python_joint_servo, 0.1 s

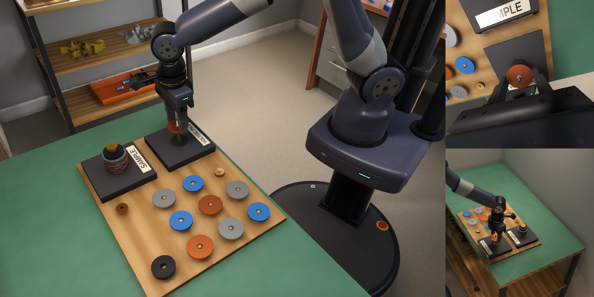R joints 43 41 76 0 63 -29, 428 -342 96, 0 1 -100, -24 -97 -1, 54. Torso joints 452. Base. Camera 885 209 656, -56 -48 -68, -66 75 1
arm.servo_j([0.750, 0.722, 1.325, 0.003, 1.101, -0.510])
arm.gripper.move(0.054)
torso.move(0.452)
base.move(0.000, 0.000, 0.000)

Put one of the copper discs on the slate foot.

arm.servo_j([0.750, 0.754, 1.345, 0.003, 1.049, -0.510])
arm.gripper.move(0.041)
